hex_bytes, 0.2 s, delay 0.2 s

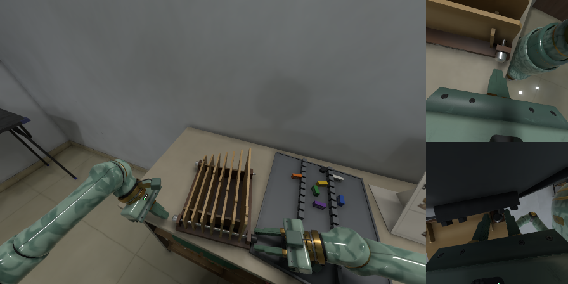R 134 502 130, -89 41 20, -23 -1 -97, 32. L -159 499 199, 48 87 -12, -23 0 -97, 0. Base. Head 0 42. Camera 1321, 0 67 74, 100 0 0

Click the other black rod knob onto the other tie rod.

8536AA70B8089FD7FEBF07FF65680380B715808FFF800800800800800
